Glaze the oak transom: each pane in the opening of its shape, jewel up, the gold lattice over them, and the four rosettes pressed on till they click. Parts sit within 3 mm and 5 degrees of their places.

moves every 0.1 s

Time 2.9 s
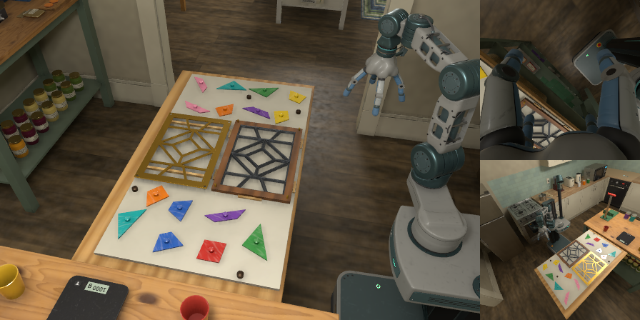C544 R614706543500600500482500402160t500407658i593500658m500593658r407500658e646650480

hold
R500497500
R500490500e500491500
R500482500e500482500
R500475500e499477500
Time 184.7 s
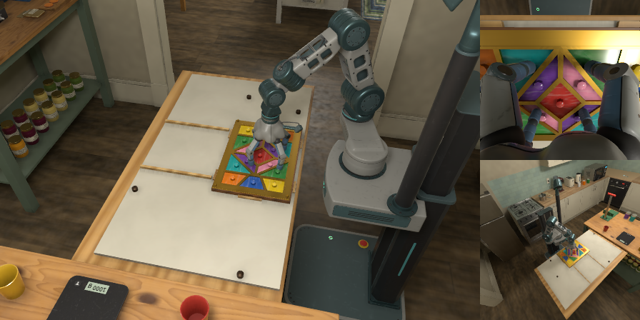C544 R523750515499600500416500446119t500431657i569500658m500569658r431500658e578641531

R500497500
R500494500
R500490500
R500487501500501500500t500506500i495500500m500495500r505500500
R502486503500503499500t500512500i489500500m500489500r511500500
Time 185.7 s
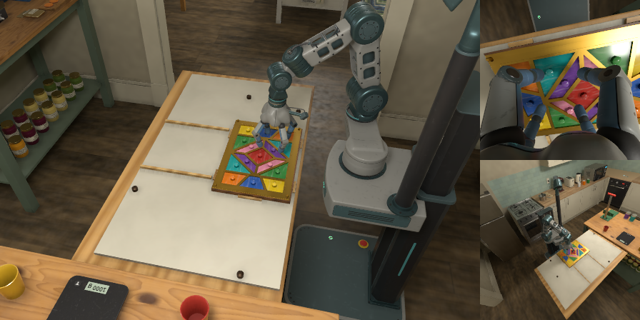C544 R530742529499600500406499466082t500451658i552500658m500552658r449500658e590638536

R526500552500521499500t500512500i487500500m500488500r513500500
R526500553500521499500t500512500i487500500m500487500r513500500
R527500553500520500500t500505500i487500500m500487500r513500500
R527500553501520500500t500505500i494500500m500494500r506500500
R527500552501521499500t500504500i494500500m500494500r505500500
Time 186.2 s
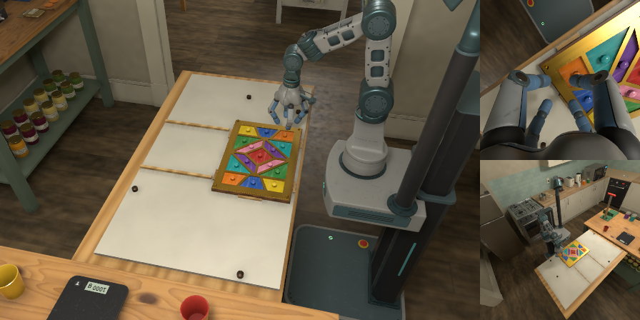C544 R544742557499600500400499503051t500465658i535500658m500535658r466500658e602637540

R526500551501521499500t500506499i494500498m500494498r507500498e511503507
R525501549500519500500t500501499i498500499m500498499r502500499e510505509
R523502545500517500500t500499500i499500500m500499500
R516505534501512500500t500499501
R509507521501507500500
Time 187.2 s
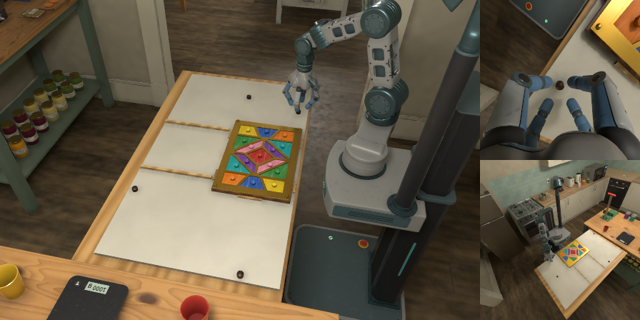C544 R558745583500600500407500536044t500469658i531500658m500532658r469500657e605639546

R500506501t500506500i495500500m500495500r509500501
R500511502
R500513502t500506500i495500500m500495500r504500500
R500511501t500505500i495500500m500495500r504500500
R500510500t500502499i499500499m500499499r502500499
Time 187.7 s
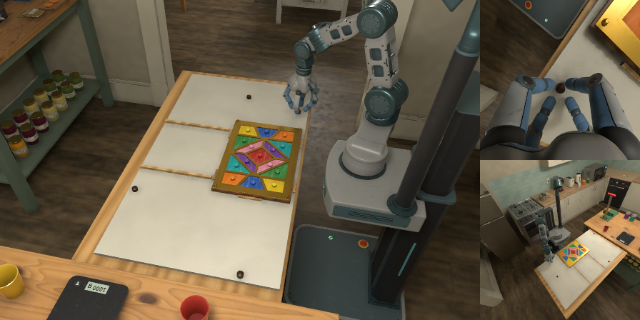C544 R558750584500600500407500536032t500476658i526500658m500526658r476500658e602640549

R499509500t500504498i494500498m500494498r508500498
R499508500t500501500i497500500m500497500r501500500
R500506500t500503500i496500499m500496499r504500499
Rt500505498i493500497m500493497r506500497
R500501500t500500501i500500501m500500501r498500501
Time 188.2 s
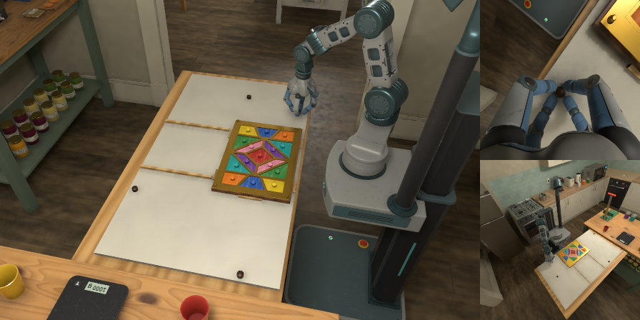C544 R558753584500600500407500536022t500480657i520500656m500521656r481500656e600641550

Rt500503501i498500501m500498501r502500501
Ri504500502m500504502r496500502
Rt500503501
Rt500505500
R499502500t500505500
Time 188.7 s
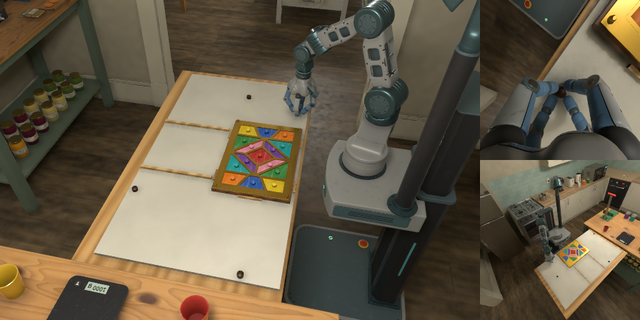C544 R558753584500600500407500536020t500484658i523500658m500523657r479500657e600641550

Rt500505500
Rt500501499i498500499m500498499r502500499
Rt500503498i493500497m500492497r507500497
Rt500505496i489500495m500487495r511500495
Rt500506497i490500496
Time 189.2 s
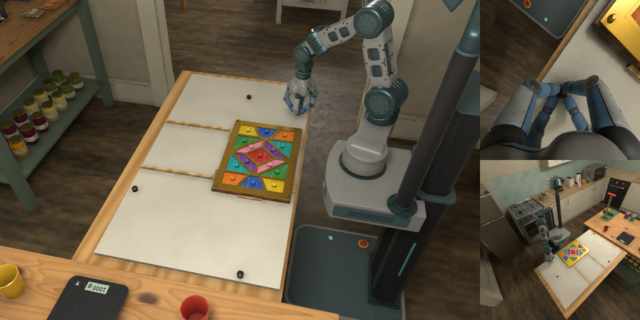C544 R557753584500600500407500536015t500487657i518500655m500521657r484500655e600641550

Ri493500497m500490496
Ri494500498
R500496498
R500487496
R499482487
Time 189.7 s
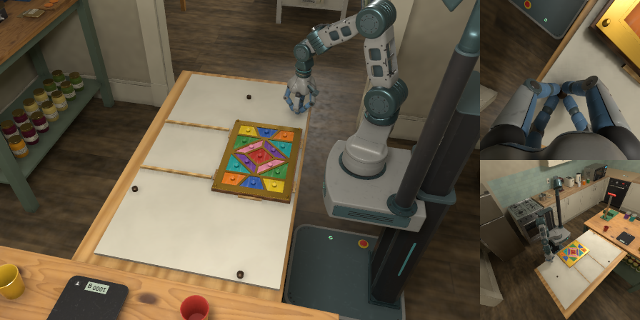C544 R557750583500600500407500536015t500487657i518500656m500521657r484500655e602640549

R498483474
R497486462
R496488454
R497492453
R497496457
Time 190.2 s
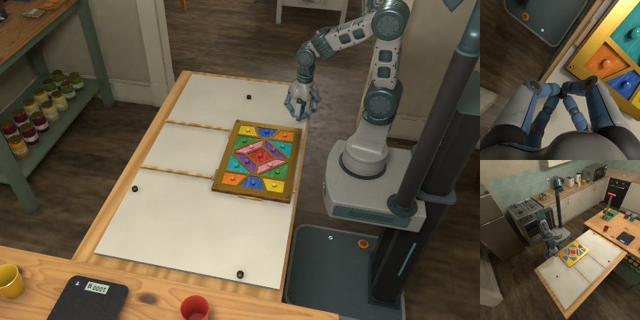C544 R556744562499600501407499536015t500487657i518500656m500521657r484500655e609637539

R497500465
R498504474
R499504485
R499502494
hold
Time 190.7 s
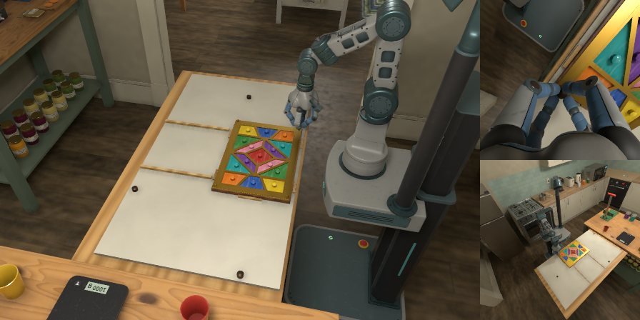C544 R555745552500600500407500536015t500487657i518500656m500521657r484500655e611636537

hold
hold
R501503500
R503507499
R502508499
R501507500
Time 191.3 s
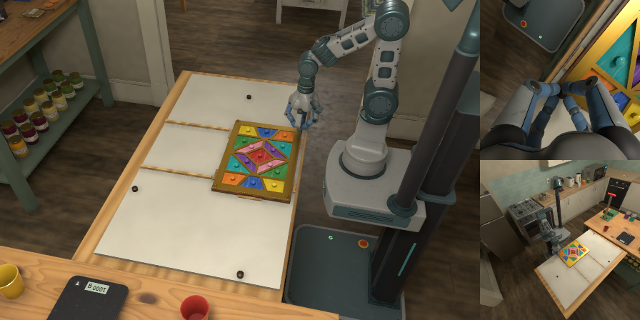C544 R556747552500600500407500536015t500487657i518500656m500521657r484500655e610636537

R500505500
R500505500
Rt500505498i493500497
hold
hold
R499503500t500510495i485500492m500481491r514500493
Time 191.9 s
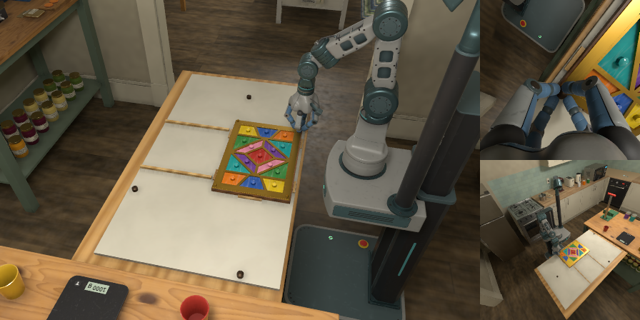C544 R556749552500600500407500536015t500487657i517500656m500521657r484500655e609636538

R499504500t500518489i475500484m500471482r524500485
R500506500t500520487i471500480m500467478r528500481
R500509500
Rm500468479
Rt500520487i472500482m500468480r528500481
R499509500
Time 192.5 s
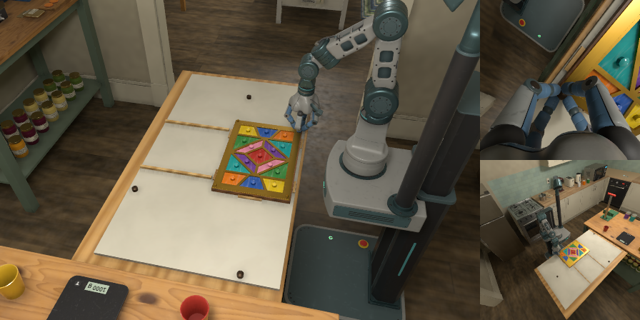C544 R556749552499600500407499536013t500488656i516500655m500520656r485500655e608636538

hold
R499510500
hold
R499506500
R499501500
R499499500
R499498500500500499500
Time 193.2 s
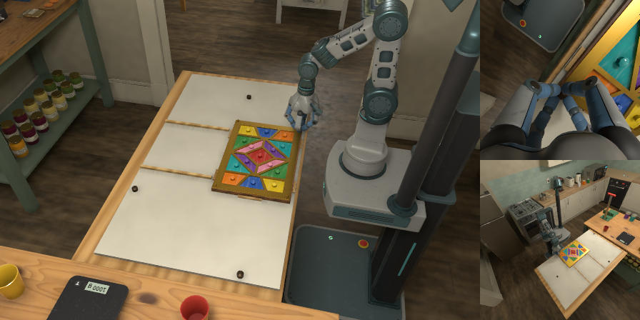C544 R556749552499600500407500536013t500489655i516500655m500521656r485500655e609636538

R499498500
hold
hold
hold
R499497500t500515491i478500487m500473485r522500487
R499494500t500512493i483500490m500478488r518500490
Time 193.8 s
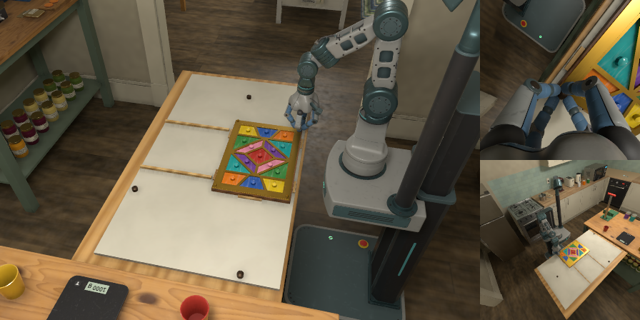C544 R556748552500600500407500536013t500489656i516500655m500521656r485500655e609636538

R499492500t500510495i486500493m500481491r514500493
R500491500t500508496i488500494m500483492r512500494
Rt500507497i490500495m500485493r511500495
Ri491500495m500486493r509500495
Rt500506497i492500496m500487494r509500496
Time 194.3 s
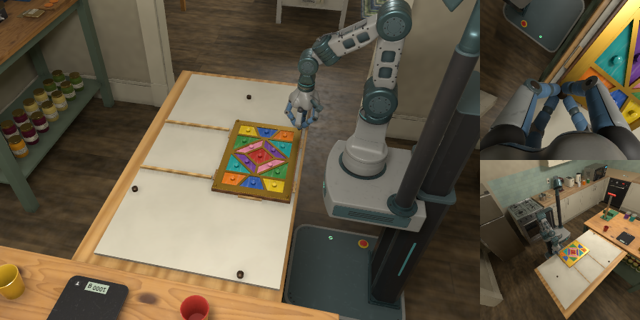C544 R556745552500600500407500536015t500488656i517500655m500521657r484500655e611636537

Rr508500496
Ri493500496m500488495
R500501500t500505497i493500497m500489495r507500497
R500505500
R500507500
R500507500i493500497
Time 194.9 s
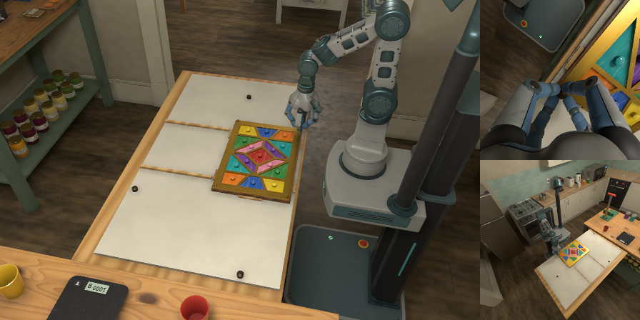C544 R556746552500600500407500536015t500487656i517500656m500522657r484500656e610636537

R500506500t500505498
R500505499i494500497
R500504499
R500502500
hold
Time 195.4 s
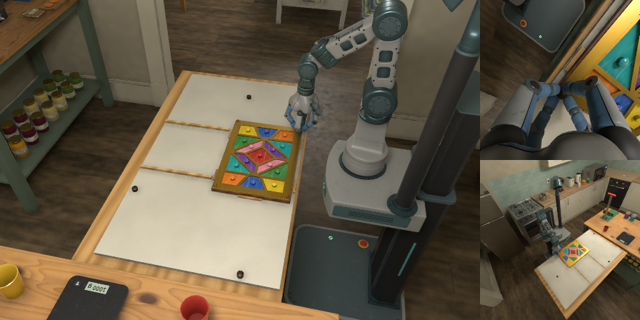C544 R556749552500600500407500536015t500487656i517500655m500521657r484500656e608636538

hold
Rt500503499i497500499m500495498r503500499
Rt500501500i499500500m500501500r499500500
Rt500498500i502500500m500502500r498500500
Rt500496500i504500500m500504500r496500500
Rt500485500i512500500m500510500r489500500
Rt500483500i514500501m500515500r486500501
Rt500488500i509500501m500516501r490500501
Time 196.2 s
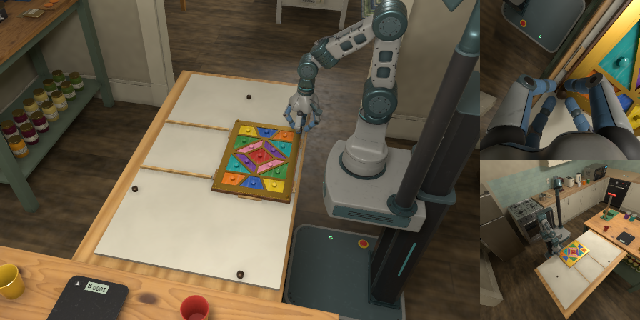C544 R556749552500600500407500536036t500475657i527500656m500529656r474500656e608636538

Ri503500501m500513501
R499498500m500509501
R497495501i500500501
R496493501m500497501
Rm500490500
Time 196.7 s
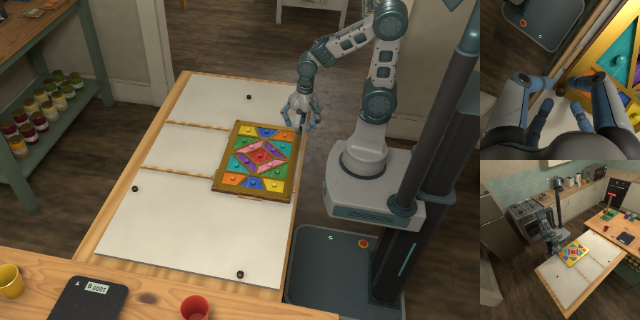C544 R555747552500600500407500536053t500470657i530500657m500542657r470500657e609636538

Rm500489500
hold
hold
R500501500t500504501i495500500m500495500r504500501
Rm500495500
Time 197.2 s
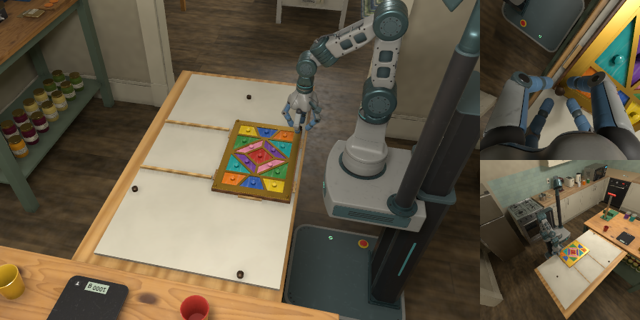C544 R555747552500600500407500536041t500470657i530500658m500530657r470500657e609636538

Rt500504500i495500500m500495500
Rt500506500i495500500m500495500r505500500
Rt500506500i495500500m500495500r506500500
Rt500505500i495500500m500495500r506500500
Rt500506500i495500500m500495500r506500500
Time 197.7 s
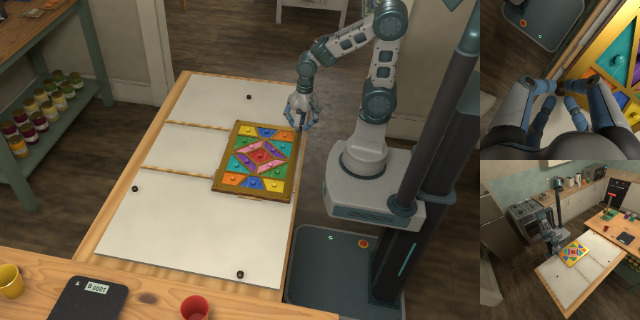C544 R555747552500600500407500536025t500479658i522500658m500523658r478500658e609636538

Rt500506500i495500500m500495500r506500500
Rt500505500i495500500m500495500r506500500
Rt500506500i495500500m500495500r506500500
Rt500500499i495500500m500495500r501500500
Rt500505497i494500497m500494497r508500496
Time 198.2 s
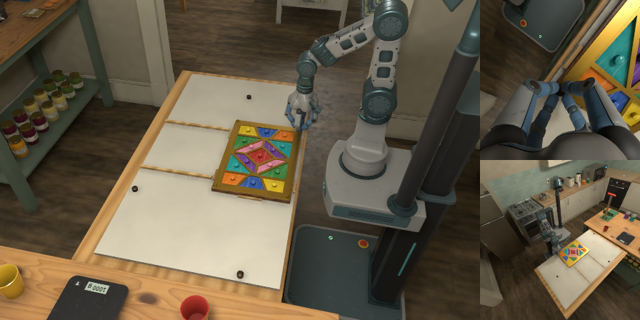C544 R555747552500600500407500536014t500484658i517500659m500517658r483500659e609636538

Rt500506496i491500495m500492495r510500494
R500502500i492500495r510500495
R500504500m500494497
R500507500t500503499m500497499r506500497
R500509500i495500498
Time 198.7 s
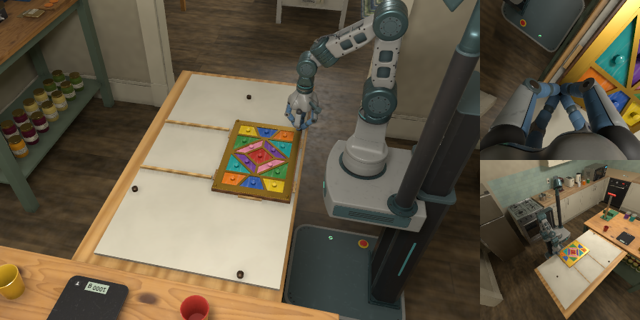C544 R555747552500600500407500536007t500487656i513500656m500513655r487500656e609636538

R500511500
Rm500496499
hold
R499506500
R499503500i496500498m500498499r505500498
R499501500t500501499i499500499m500499499r502500499
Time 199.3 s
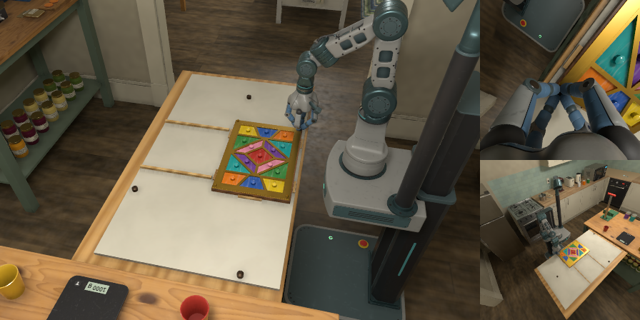C544 R555747552500600500407500536007t500487656i513500656m500513655r486500656e609636538

R499500500t500499500i501500500m500501500r499500500
Rt500497500i503500500m500503500r497500500
Rt500495500i506500500m500505500r495500500
R500503500t500488501i512500501m500513501r488500501
R500506500t500486501m500510501r488500501
Rt500491501m500508501r492500501
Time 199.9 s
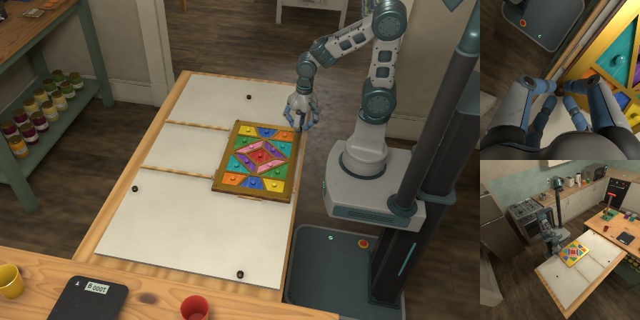C544 R555748552500600500407500536028t500475657i523500657m500523656r477500657e608636538

Rt500498501i503500501
Rm500502501
hold
hold
Rt500506499i495500500m500496500r504500500
hold
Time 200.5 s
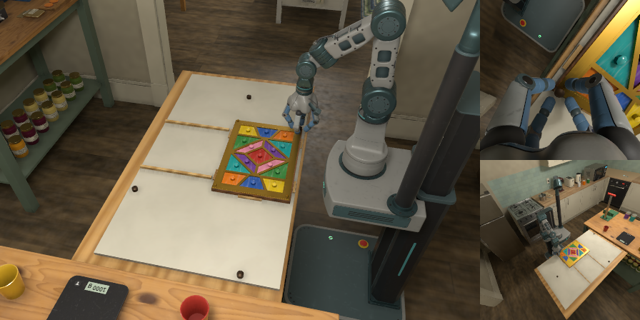C544 R555749552500600500407500536030t500476657i524500658m500525657r475500657e607636538

Rt500506500i495500500m500495500r504500500
Rt500504500i495500500m500496500r504500500
Rt500504500i495500500m500496500r504500500
Rt500505500i495500500m500496500r504500500
Rt500499500i495500500m500496500r504500500
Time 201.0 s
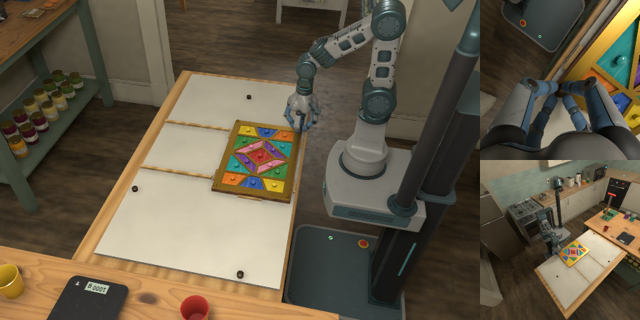C544 R555749552500600500407500536018t500482658i518500658m500519657r481500657e607636538

Rt500499500i499500500m500496500r504500500
Rm500495500r499500500
Rt500504498i494500497m500496498r505500498
Rt500511495i484500492m500486492r515500492
Rt500517491i474500485m500477486r524500486
Rt500518490i473500483m500475484r526500484
Rt500517491
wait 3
R500498501
hold
hold
R500498500t500512494i479500489m500482490r519500490
Rt500504498i493500497m500494497r507500497
Rt500499500i501500500m500501500r499500500
Rt500497500i503500500m500503500r497500500
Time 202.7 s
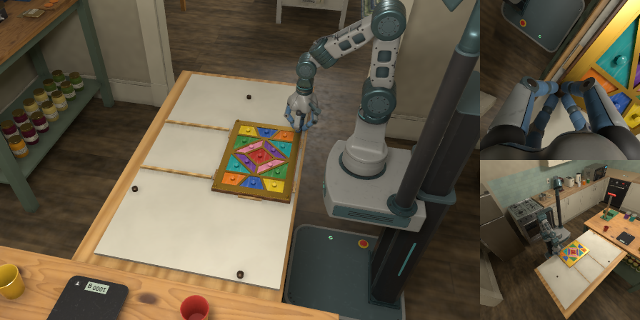C544 R555748552500600500407500536016t500482657i517500658m500517657r482500657e608636538

Rt500495500i505500500m500505500r495500500
Rt500491500i511500499m500510500r491500500
Ri509500499r493500500
Rt500496500m500506500
R500499500i502500500
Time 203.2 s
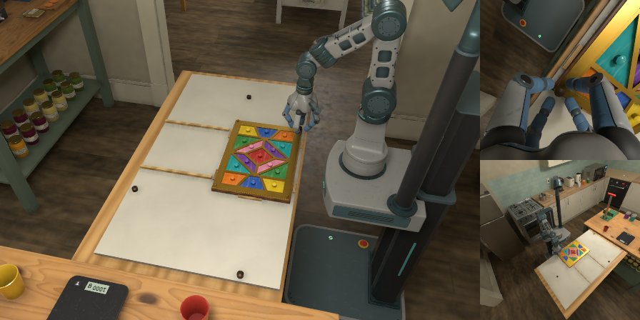C544 R555748552500600500407500536035t500473657i527500657m500527657r474500657e608636538

R500495500
R500490501t500496500i504500500m500504500r495500500
R498487503i504500500
R494487507
R484492518
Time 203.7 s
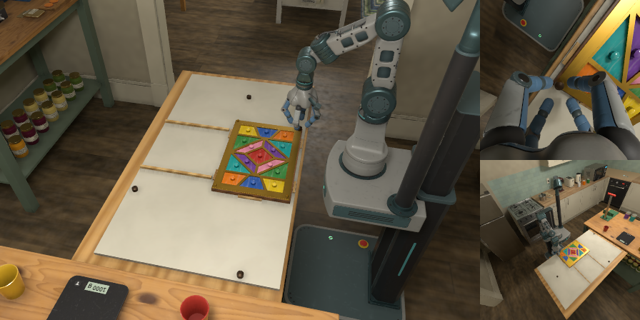C544 R554743554500600500407500536042t500469657i531500657m500531657r469500657e610636537

R474497531
R467500540e465509518
R464501543
R465501544
R462500545
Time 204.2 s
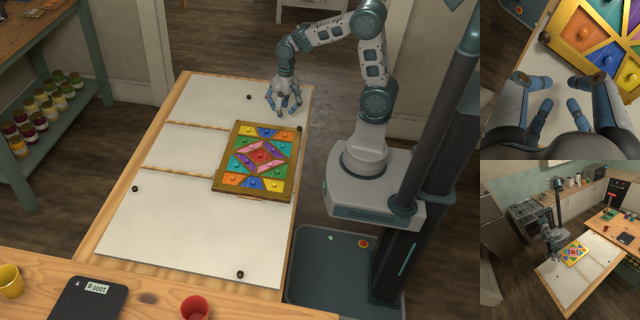C544 R538742574500600499407501536043t500469657i532500657m500531657r468500657e593640547

R462500545
R463500544
R463501544
R463501544
R465501542
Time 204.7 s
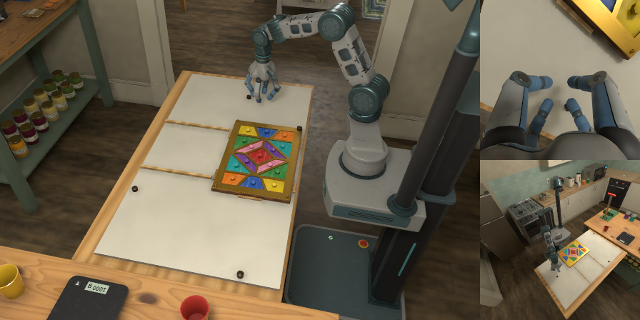C544 R518743597501600499407501536043t500469657i532500657m500531657r468500657e573649561

R468502537e470523521
R476505527e478521516
R485507517
R493505508
hold
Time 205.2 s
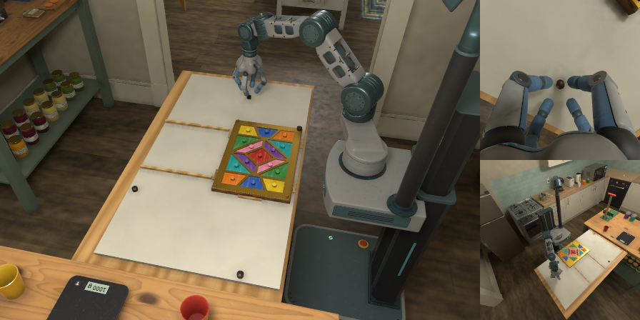C544 R508745610500600500407501536043t500469657i532500657m500531657r468500657e562658568

hold
hold
R500506500t500509500i490500500m500496500r510500500
R500512500
R500513500t500504500i496500500m500496500r505500500
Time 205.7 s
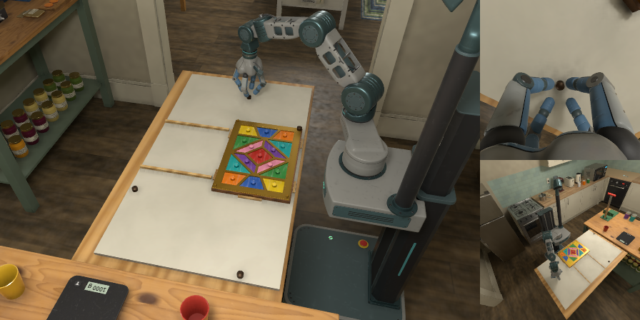C544 R508747610500600500407500536035t500475657i526500657m500529657r474500657e562659569

R500511500t500503500i496500500m500496500r504500500
R500510500i498500500m500496500
R500509500m500496500r502500500
R500508500i498500499m500498499r502500499
R500506500t500504498i493500497m500494497r507500497
